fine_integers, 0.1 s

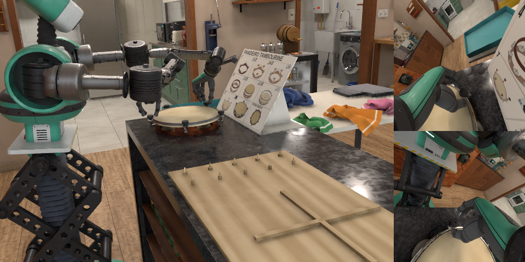R 351 85 74, -3 3 -100, -88 48 4, 34, tips 15 22 125, 24 72 126, 7 72 125, -10 40 66, -22 39 60. L 601 200 76, -1 3 -100, 44 -90 -3, 35, tips 15 -22 124, 23 -71 125, 6 -72 125, -10 -40 66, -22 -40 59. Base. Camera 258 -1365 444, 18 94 -30, 98 -20 -6
35077,8500,7446,15942,-26941,-684,3443,1476,2228,12474,2394,7176,12555,660,7168,12496,-1021,4001,6601,-2162,3901,5955,60065,20003,7599,-30275,-6979,6,3481,1499,-2174,12432,2329,-7139,12543,610,-7171,12511,-1020,-4047,6616,-2168,-3952,5911,0,0,0

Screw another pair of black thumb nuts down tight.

35074,8446,7266,15909,-26960,-651,3217,1469,2530,12475,2393,6877,12554,661,6965,12548,-1023,4004,6618,-2136,3903,5956,60049,20007,7364,-30284,-6939,2,3274,1494,-2429,12432,2328,-6891,12542,610,-6924,12509,-1022,-4048,6569,-2100,-3962,5868,12,2,-1
